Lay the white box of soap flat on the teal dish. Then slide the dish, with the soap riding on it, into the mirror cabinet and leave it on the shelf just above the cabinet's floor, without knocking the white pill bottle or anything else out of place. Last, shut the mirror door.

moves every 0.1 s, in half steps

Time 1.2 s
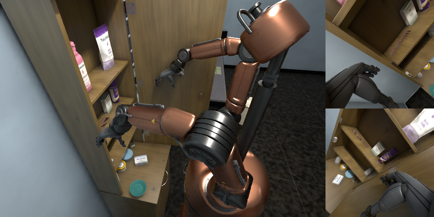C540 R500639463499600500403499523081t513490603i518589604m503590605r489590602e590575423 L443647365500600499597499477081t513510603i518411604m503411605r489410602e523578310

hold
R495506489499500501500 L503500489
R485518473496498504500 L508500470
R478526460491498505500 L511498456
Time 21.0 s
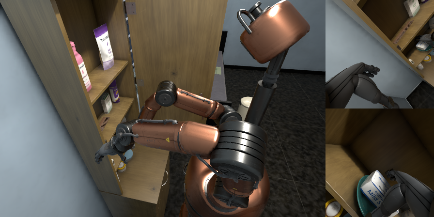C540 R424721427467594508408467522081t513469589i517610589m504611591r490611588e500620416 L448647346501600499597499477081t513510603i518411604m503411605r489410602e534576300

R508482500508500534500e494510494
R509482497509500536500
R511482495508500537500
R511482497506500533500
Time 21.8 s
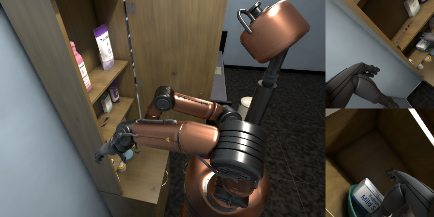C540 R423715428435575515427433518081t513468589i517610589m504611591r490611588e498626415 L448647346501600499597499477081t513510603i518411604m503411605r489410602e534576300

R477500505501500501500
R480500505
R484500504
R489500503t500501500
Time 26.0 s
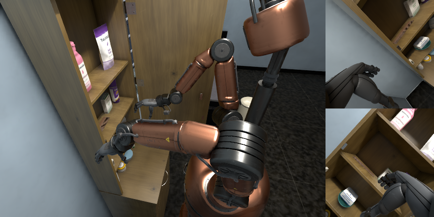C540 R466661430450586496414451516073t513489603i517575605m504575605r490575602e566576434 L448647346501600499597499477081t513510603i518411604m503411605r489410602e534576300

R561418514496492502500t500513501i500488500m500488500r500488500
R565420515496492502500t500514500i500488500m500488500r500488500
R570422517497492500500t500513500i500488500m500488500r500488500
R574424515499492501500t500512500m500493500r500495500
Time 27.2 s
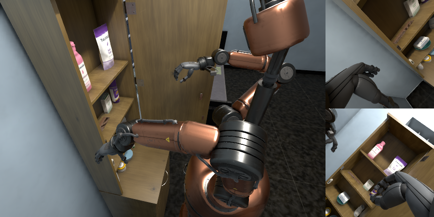C540 R517613437446583488416446507012t513525604i517550605m504551605r490553602e638610432 L448647346501600499597499477081t513510603i518411604m503411605r489410602e534576300

R592446508503500506500t500500501i500502501m500501501e546562475
R591450509503500506500m500502501
R591454509503500506500t499494502
R592456511503502506500
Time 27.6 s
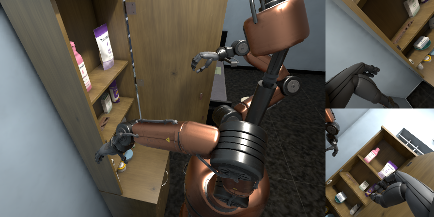C540 R540600439441580491419441505011t513527604i517551606m504551606r490553602e646623427 L448647346501600499597499477081t513510603i518411604m503411605r489410602e534576300

R596456512502502507500
R598458516502502507500
R597462523503502508500
R594466529503502508500
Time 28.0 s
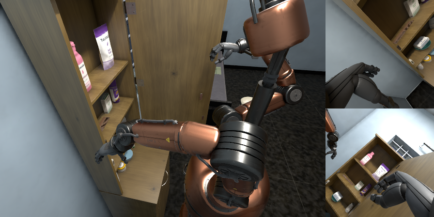C540 R559592442437577493423437505012t513527604i517551606m504552606r490553602e650632423 L448647346501600499597499477081t513510603i518411604m503411605r489410602e534576300

R591470538502504510500
R585472553499504510500
R572476569499502510500
R551482585497502511500
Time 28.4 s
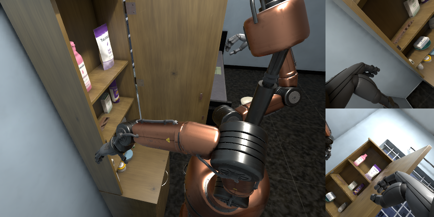C540 R580585454430571495429430506012t513527604i517551606m504552606r490553602e651635426 L448647346500600499597499477081t513510603i518411604m503411605r489410602e534576300

R529486594497502511500
R499488593497500509500
R472488584497498506500
R449486559499496501500e467480560
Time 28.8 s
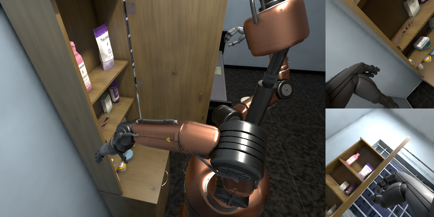C540 R581582474425566493434425508012t513527604i517551606m504552606r490553602e646633438 L448647346500600499597499477081t513510603i518411604m503411605r489410602e534576300

R437486534500494500500e470482549
R458492512
R487498502
hold
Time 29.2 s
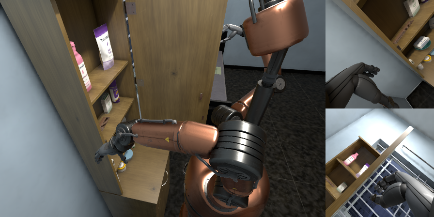C540 R573580479425566491434425506012t513527604i517551606m504552606r490553602e642631444 L447647346501600499597499477081t513510603i518411604m503411605r489410602e534576300

hold
R486496495501498499500
R471494489503498497500
R466494487503496497500
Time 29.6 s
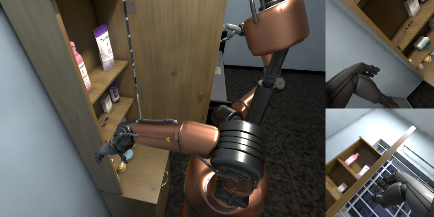C540 R570580477426567491433426505012t513527604i517551606m504552606r490553602e641629445 L448647346500600499597499477081t513510603i518411604m503411605r489410602e534576300

R469494487501496499500
R473494485500494497500
R474494481501494496500
R477496472503494497500
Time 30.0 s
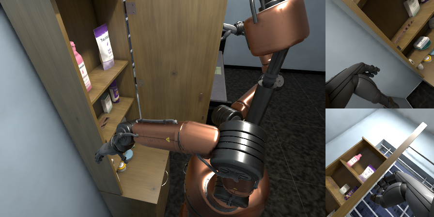C540 R563579474428569489431428501012t513527604i517551606m504552606r490553602e639627446 L448647346500600499597499477081t513510603i518411604m503411605r489410602e534576300

R481496465501492499500
R483496454501492496500i501501500
R482496444503492494500i501502500
R479496435503490494500
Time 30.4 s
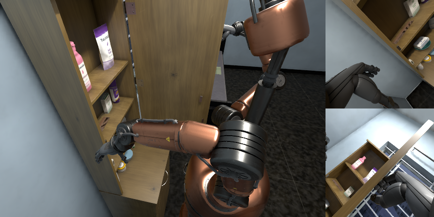C540 R560578465431571486429430496012t513527604i518550605m504552606r490553602e640625445 L448647346500600499597499477081t513510603i518411604m503411605r489410602e534576300

R473496430503488494500i501503500
R466496420503488494500
R461496410504486493500i500502500
R454494406505486491500
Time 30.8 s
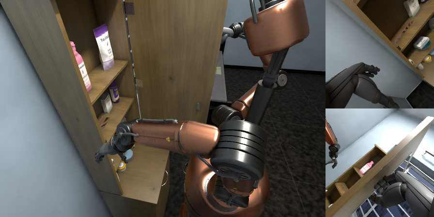C540 R553577447436575481426434488012t513527604i518551605m504552606r490553602e639621442 L448647346500600499597499477081t513510603i518411604m503411605r489410602e534576300

R447494405504488493500i500503501
R441496408504488493500
R440498412504488493500
R434498418503490494500i499500500
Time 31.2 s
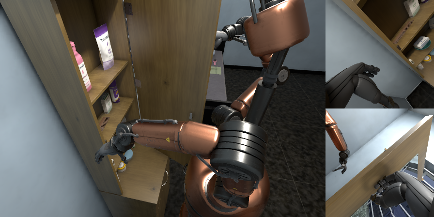C540 R540576427443579479424439478014t513527604i518554606m504552606r490553602e635612441 L448647346500600499597499477081t513510603i518411604m503411605r489410602e534576300

R429498421503490494500i500498500
R425498425504492496500
R421498427503492497500
R416498431503492497500
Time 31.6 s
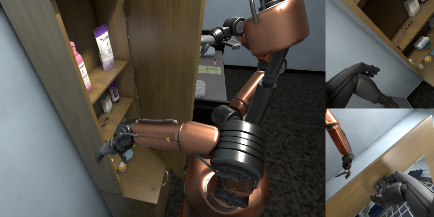C540 R524576410447582477423443472012t513526604i518552606m504551605r490553602e626600439 L448647346500600499597499477081t513510603i518411604m503411605r489410602e534576300

R412500436500494497500
R410500444500494497500
R407500450m499502500
R404500456501496501500m500501500
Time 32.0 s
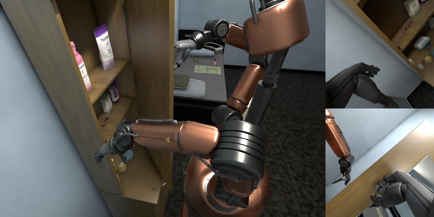C540 R504576397451583476423445468012t513526604i518552606m504551605r490553602e610587437 L448647346500600499597499477081t513510603i518411604m503411605r489410602e534576300

R401500458500498503500m500501500
R399502464
R396502473497500503500
R396502478499500504500
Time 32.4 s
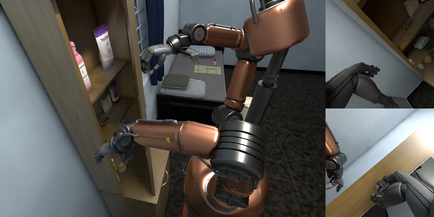C540 R484576390450583475423444468013t513526604i518552606m504552605r490552602e591578433 L448647346500600499597499477081t513510603i518411604m503411605r489410602e534576300

R398502485499502504500
R406502491499504504500
R418502496499504507500
R431502500499504507500
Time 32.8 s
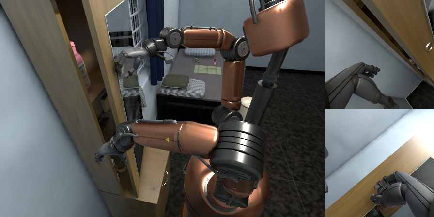C540 R462577387447581475425442469013t513526604i518552606m504552605r490553602e573575430 L447647346500600499597499477081t513510603i518411604m503411605r489410602e534576300

R439502503499504504500
R449502504499504504500
R458502504500504503500
R465500502500504503500
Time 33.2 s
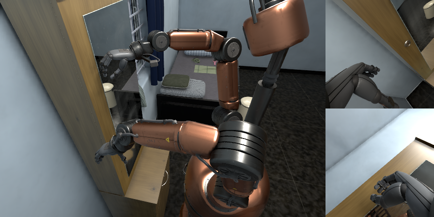C540 R448578388444579477426439472013t513526604i518552606m504552605r490553602e563575428 L448647346500600499597499477081t513510603i518411604m503411605r489410602e534576300

R470500502
R477500503500502503500
R484500502
R493498502
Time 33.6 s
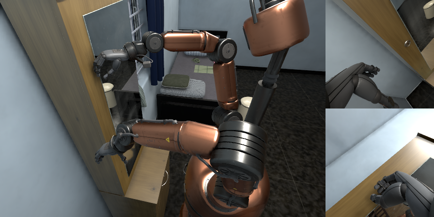C540 R443578388442578478426438474013t513526604i518552606m504552605r490551602e559575427 L448647346500600499597499477081t513510603i518411604m503411605r489410602e534576300

hold
Rr499504501
hold
R503500500t500494500i500506500m500506500r499510501
R535496498497498497500t500482500i500518500m500518500r499523501
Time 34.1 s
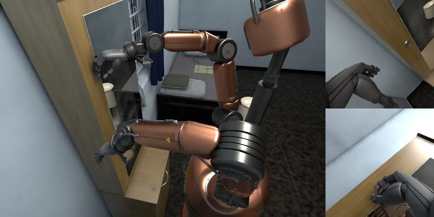C540 R443578388442578478426438474013t513526604i518552606m504552605r490550601e559575427 L448647346500600499597499477081t513510603i518411604m503411605r489410602e534576300

R572492494498494496500t500471500i500529500m500527500r498535499
R592492494500492494500t500471499i500526500m500529500r500533498
R593494495500494494500r501518499
R589496499500496494500i500508498r501506500
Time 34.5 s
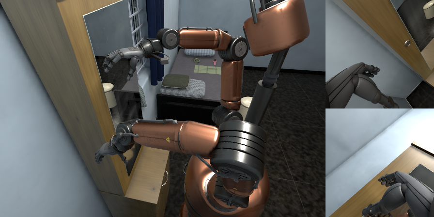C540 R461576387445580474426440471077t512495604i518584606m503585606r489589601e574575430 L448647346500600499597499477081t513510603i518411604m503411605r489410602e534576300

R581498505501496496500
R550498503
R516498501
R500500500i500504499
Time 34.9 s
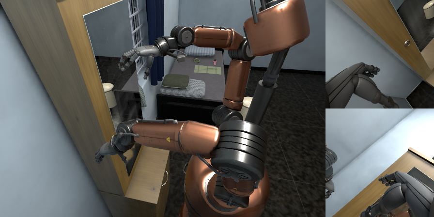C540 R472576387447581474425441469081t512491604i518584606m503588605r489589602e584576432 L448647346500600499597499477081t513510603i518411604m503411605r489410602e534576300

hold
hold
hold
hold
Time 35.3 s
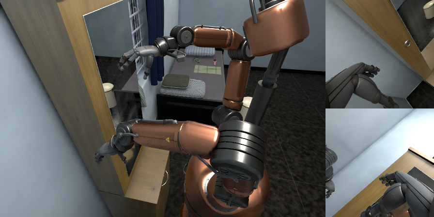C540 R472576387447581474425441469081t512491604i518588605m503588605r489589602e584576432 L448647346500600499597499477081t513510603i518411604m503411605r489410602e534576300

hold
hold
hold
hold
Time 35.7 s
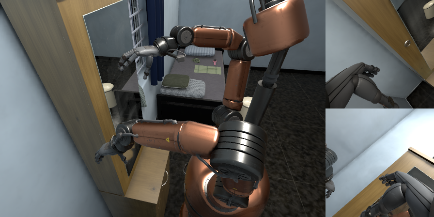C540 R472576387447581474425441469081t512491604i518588605m503588605r489589602e583576432 L448647346501600499597499477081t513510603i518411604m503411605r489410602e534576300

hold
hold
hold
hold
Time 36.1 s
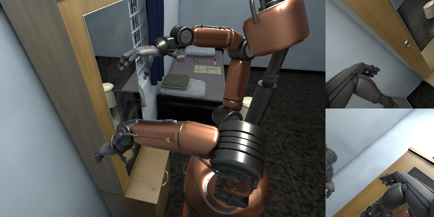C540 R472576387447581474425441469081t512491604i518588605m503588605r489589602e583576432 L448647346500600499597499477081t513510603i518411604m503411605r489410602e534576300

hold
hold
hold
hold
